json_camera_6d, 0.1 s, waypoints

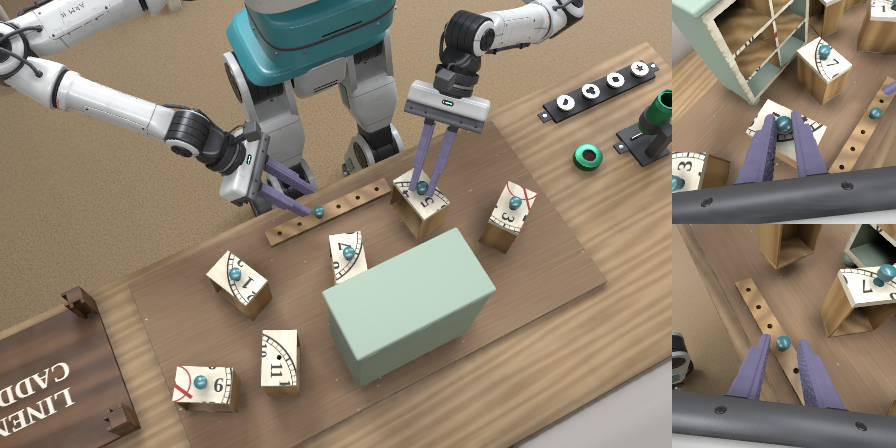R -58 -45 1193, 70 39 60, -15 90 -41, 35. L 148 -66 1101, -23 89 40, -94 -31 14, 20. Base. Camera 1147, -1 -42 -91
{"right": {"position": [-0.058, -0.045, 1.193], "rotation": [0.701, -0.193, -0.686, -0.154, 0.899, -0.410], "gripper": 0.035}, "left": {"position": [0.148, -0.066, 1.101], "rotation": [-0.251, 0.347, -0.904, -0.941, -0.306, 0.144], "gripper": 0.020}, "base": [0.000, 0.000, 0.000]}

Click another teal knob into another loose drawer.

{"right": {"position": [-0.058, -0.045, 1.193], "rotation": [0.702, -0.188, -0.687, -0.158, 0.900, -0.407], "gripper": 0.035}, "left": {"position": [0.169, -0.072, 1.116], "rotation": [-0.270, 0.343, -0.900, -0.931, -0.331, 0.154], "gripper": 0.000}, "base": [0.000, 0.000, 0.000]}
